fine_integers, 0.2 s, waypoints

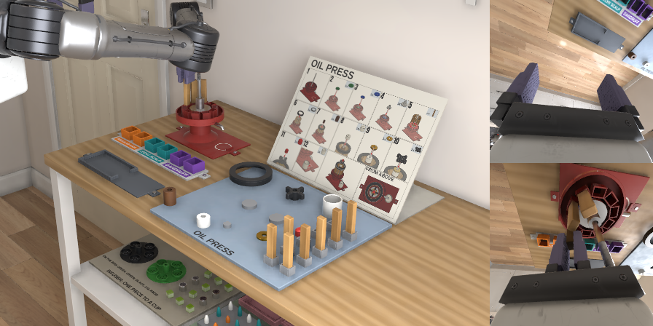R 639 -192 173, 0 0 -100, -4 -100 0, 11. L 378 -30 387, 0 0 -100, -12 -99 0, 94. Base. Camera -989 -1202 837, 80 41 -44, 46 -89 1
63921,-19206,17328,-31378,594,54,1084,37832,-3028,38732,-31321,1877,-35,9400,0,0,0

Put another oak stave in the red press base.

63916,-19208,17356,-31382,456,69,2084,37836,-3025,38734,-31390,1720,-50,9400,5,16,-4
